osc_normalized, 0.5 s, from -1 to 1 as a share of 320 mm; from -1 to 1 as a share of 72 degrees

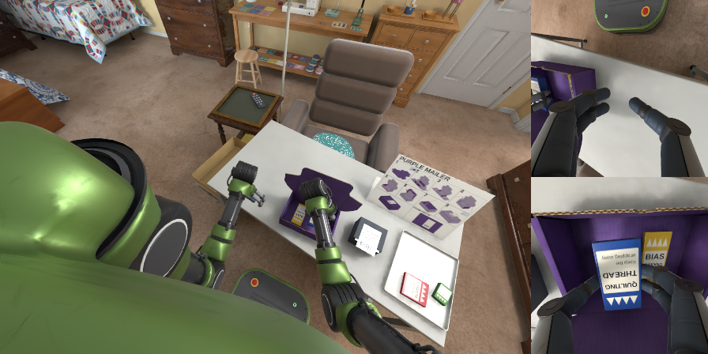R 486 -39 804, 8 4 -100, -5 100 4, 49, tips 0 -32 145, 12 34 146, -12 34 146. L 421 234 828, 5 -41 -91, 6 91 -41, 26, tips 0 22 146, 12 -21 147, -12 -21 146. Base. Camera 95 31 1628, 49 24 -84, 44 -90 0

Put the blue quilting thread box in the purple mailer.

[0.000, 0.000, -0.136, -0.015, 0.028, -0.016, 0.45, 0.000, 0.000, 0.000, 0.000, 0.000, 0.000, 0.000, 0.000, 0.000, 0.001, 0.000, -0.001, 0.000, 0.000, 0.000, 0.59, 0.000, 0.000, 0.000, 0.000, 0.000, 0.000, 0.000, 0.000, 0.000, 0.000, 0.000, 0.000]
